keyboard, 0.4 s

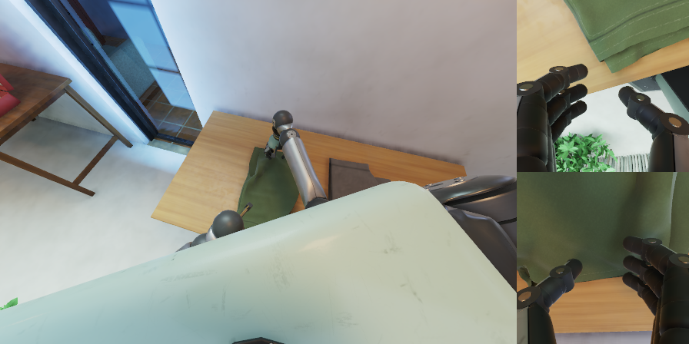R 93 715 474, 1 100 0, -96 1 27, 44, tips 0 -32 145, 23 30 147, 0 30 147, -23 29 147. L -95 671 117, -9 99 15, 71 17 -68, 34, tips 0 27 145, 23 -25 147, 0 -25 146, -23 -25 146. Base. Head -18 62. Camera 795, 0 88 47, 100 0 0

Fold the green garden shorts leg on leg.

R> a67 f8 w2 q1 x1
